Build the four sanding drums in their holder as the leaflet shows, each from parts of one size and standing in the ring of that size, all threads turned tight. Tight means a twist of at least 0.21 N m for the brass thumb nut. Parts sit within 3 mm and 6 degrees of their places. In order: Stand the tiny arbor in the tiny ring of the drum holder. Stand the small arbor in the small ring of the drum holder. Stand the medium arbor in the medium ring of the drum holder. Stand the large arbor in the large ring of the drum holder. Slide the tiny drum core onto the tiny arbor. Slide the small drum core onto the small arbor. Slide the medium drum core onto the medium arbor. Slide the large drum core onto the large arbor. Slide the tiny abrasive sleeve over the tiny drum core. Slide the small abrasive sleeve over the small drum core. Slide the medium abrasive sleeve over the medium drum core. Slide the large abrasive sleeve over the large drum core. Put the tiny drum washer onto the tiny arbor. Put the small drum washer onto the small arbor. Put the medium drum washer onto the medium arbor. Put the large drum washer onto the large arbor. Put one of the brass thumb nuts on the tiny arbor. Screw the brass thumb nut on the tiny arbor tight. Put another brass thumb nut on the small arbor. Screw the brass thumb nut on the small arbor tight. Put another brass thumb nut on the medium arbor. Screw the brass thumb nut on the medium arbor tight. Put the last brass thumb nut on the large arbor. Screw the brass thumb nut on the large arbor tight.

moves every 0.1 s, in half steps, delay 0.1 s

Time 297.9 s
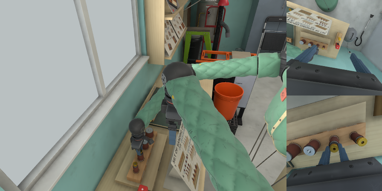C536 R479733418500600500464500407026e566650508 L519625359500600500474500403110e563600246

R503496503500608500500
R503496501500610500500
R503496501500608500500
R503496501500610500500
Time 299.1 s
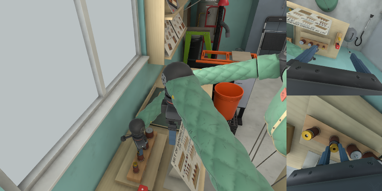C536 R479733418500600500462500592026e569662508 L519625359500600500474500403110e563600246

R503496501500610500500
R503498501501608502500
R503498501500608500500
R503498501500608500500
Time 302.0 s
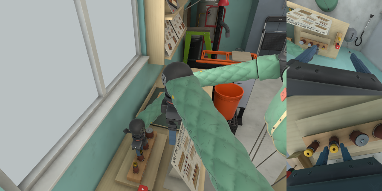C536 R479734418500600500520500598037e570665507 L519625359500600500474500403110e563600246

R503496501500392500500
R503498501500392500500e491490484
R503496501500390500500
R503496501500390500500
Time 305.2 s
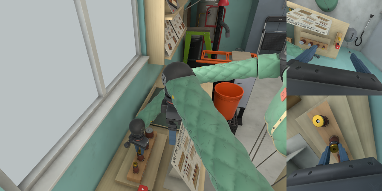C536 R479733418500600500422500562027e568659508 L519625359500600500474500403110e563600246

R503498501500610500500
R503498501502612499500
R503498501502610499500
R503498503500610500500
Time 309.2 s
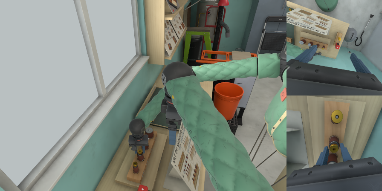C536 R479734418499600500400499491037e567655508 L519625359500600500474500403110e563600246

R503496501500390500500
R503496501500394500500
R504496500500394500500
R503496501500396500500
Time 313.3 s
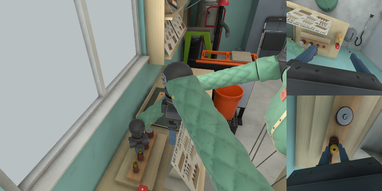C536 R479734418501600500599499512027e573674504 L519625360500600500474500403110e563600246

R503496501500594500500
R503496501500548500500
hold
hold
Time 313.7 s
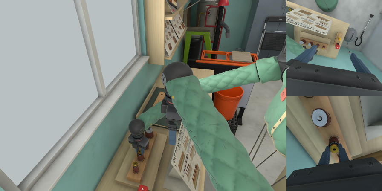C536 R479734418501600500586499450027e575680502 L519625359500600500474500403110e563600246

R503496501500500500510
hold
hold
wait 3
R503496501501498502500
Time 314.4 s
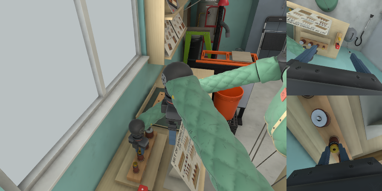C536 R479734418501600500586499449036e575680502 L519625359500600500474500403110e563600246

R503498501501462502500
R503498501498418501500
R503496503499394498500
R503496503500392500500
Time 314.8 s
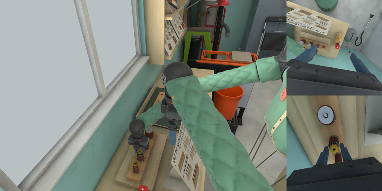C536 R479734418500600500598500478037e574677504 L519625359500600500474500403110e563600246

R503496501500390500500
R503498501500388500500
R503494501500388500500
R503496503498390501500
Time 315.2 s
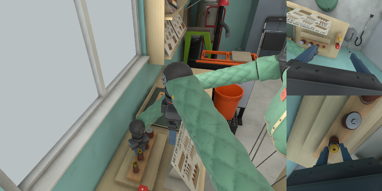C536 R479734418501600501587499549037e571670505 L519625360500600500474500403110e563600246

R503496503498388501500
R503498501500388500500
R503494501500388500500
R503494501500390500500
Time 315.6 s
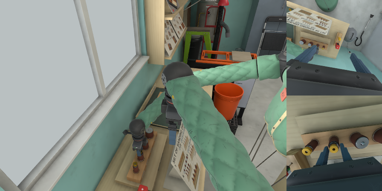C536 R479734418500600501510499599037e570664507 L519625360500600500474500403110e563600246

R503496501500388500500
R502496499500392500500
R503498501500388500500e490492482
R503496501500390500500
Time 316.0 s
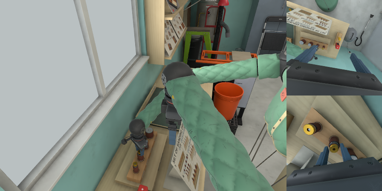C536 R479734418500600501433499574037e568659508 L519625359500600500474500403110e563600246

R503496503500388500500
R503496501500388500500
R504496500499388498500
R503496501499392498500
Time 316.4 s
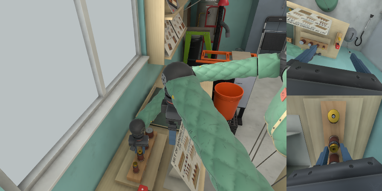C536 R479734418499600500400499499037e567655508 L519625360500600500474500403110e563600246

R501496502500394500500
R504498500500394500500
R504496500498394501500
R503496503498394501500
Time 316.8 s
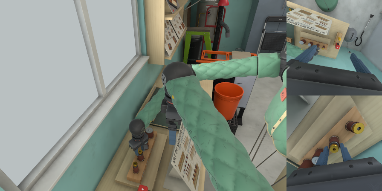C536 R479734418500600500432500427037e566651508 L519625359500600500474500403110e563600246

R502496504500394500500
R503496501500392500500
R503496501500394500500
R503496501500406500463
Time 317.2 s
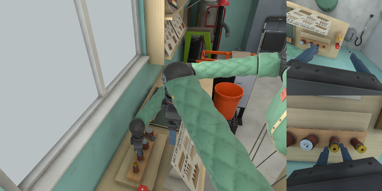C536 R479734418500600499507499400037e565648508 L519625360500600500474500403110e563600246

R503496501500442500500
hold
R503496503500498500500
R503496501500510500500
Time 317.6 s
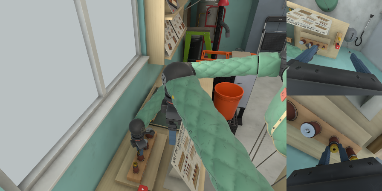C536 R479734418500600500549499413027e565647508 L519625359500600500474500403110e563600246

R503496501500550500500
R503496501500588500500
R503496503500602500500
R503496503501606502500
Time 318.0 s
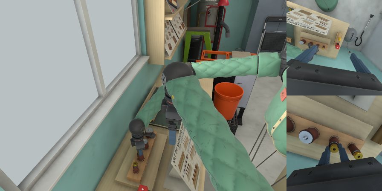C536 R479734418501600500516499401027e565648508 L519625359500600500474500403110e563600246

R503498503501604502500
R503498501500604500500
R503498501500604500500
R503498501500606500500
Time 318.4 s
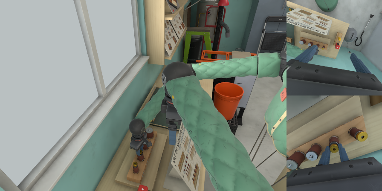C536 R479734418500600500441500420027e566651508 L519625359500600500474500403110e563600246

R503498503500608500500e501530482
R503498503500610500500
R503498503500612500500
R503498501500610500500
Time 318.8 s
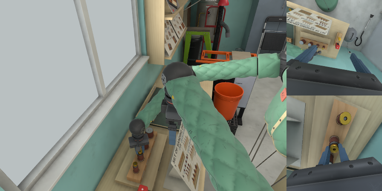C536 R479734418500600500401500489027e567655508 L519625359500600500474500403110e563600246

R503498501500610500500
R503498501501610502500
R503498503501612502500
R503498503500610500500
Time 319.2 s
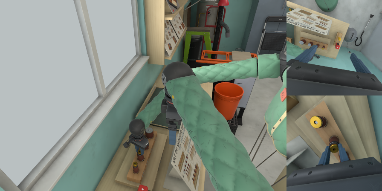C536 R479734418500600500426500567027e568659508 L519625359500600500474500403110e563600246

R503498503500610500500
R503498501500610500500
R503498503500610500500
R503498503501610502500
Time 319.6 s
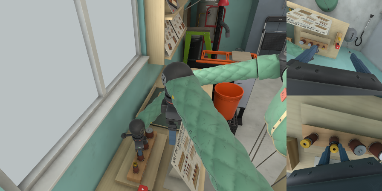C536 R479734418500600500501500600027e569663507 L519625359500600500474500403110e563600246

R503498503500612500500e504536474
R503498501500610500500
R503498501500610500500
R503498501500610500500
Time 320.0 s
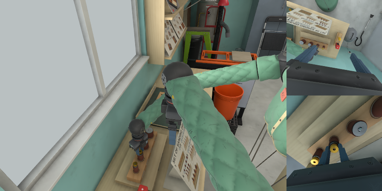C536 R479734418500600500575500566027e572670506 L519625359500600500474500403110e563600246

R503498501500612500500
R503498501500610500500
R503498501500610500500
R503498501500590500500
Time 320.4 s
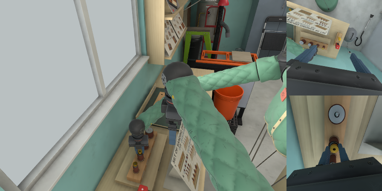C536 R479734418501600500599499489027e574676504 L519625359500600500474500403110e563600246

R503498501500546500500
hold
hold
R503498501500500500510
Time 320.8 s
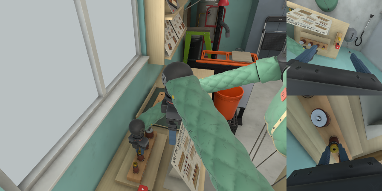C536 R479734418501600500586499449027e575679502 L519625359500600500474500403110e563600246

hold
hold
hold
R503494501498494501500
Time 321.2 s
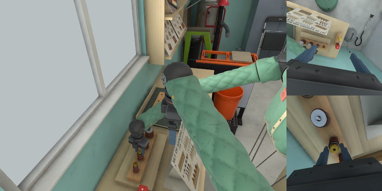C536 R479734418501600500586499449037e575680502 L519625360500600500474500403110e563600246

R503494501498456501500
R503496503500414500500
R503496501500394500500
R503496501500388500500
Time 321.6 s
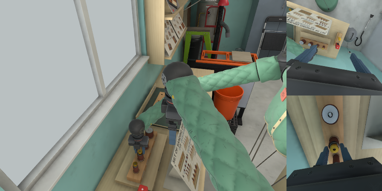C536 R479734418501600500599499490037e574677504 L519625359500600500474500403110e563600246

R503496501500386500500
R503498503498390501500
R503496503498388501500
R503496503500386500500
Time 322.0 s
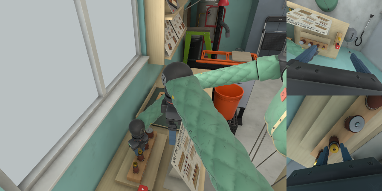C536 R479734418501600500572500569037e571670506 L519625359500600500474500403110e563600246

R503494501500388500500
R503496501500390500500
R503496501500388500500
R503496501498392501500
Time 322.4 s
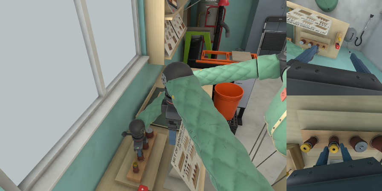C536 R479734418500600501495499600037e569663507 L519625359500600500474500403110e563600246

R503496501498394501500
R503496501500392500500
R504498500500394500500
R503496501500394500500
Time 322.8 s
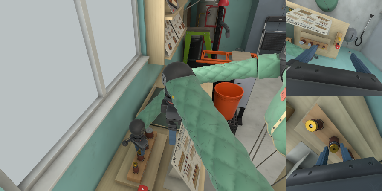C536 R479734418500600501423499564037e568658508 L519625360500600500474500403110e563600246

R503496501500394500500
R503496501500394500500
R503496501500394500500
R503496501500394500500
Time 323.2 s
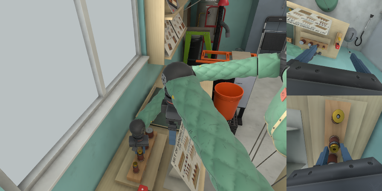C536 R479734418499600500401499489037e567654508 L519625359500600500474500403110e563600246

R503498501500394500500
R503496501499394498500
R503496501500410500463
R503496501500454500500
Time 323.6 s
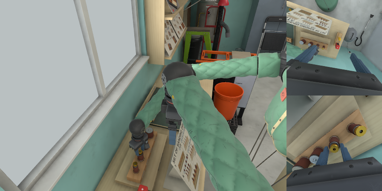C536 R479734418500600500439500421037e566651508 L519625359500600500474500403110e563600246

R503496501500486500500
hold
R503496501500518500500
R503496501500560500500
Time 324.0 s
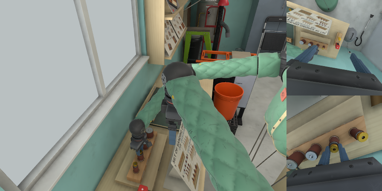C536 R479734418500600500448500414027e566650508 L519625359500600500474500403110e563600246

R503496501498592501500
R503496503498606501500e503530486
R503496503500604500500
R503496501501604502500
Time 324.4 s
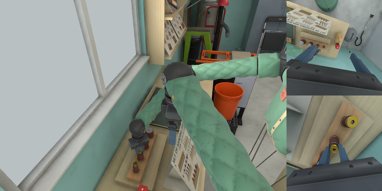C536 R479734418500600500406500466027e566653508 L519625359500600500474500403110e563600246

R503496501501608502500
R503496501500610500500
R503496501498610501500
R503496501501612502500
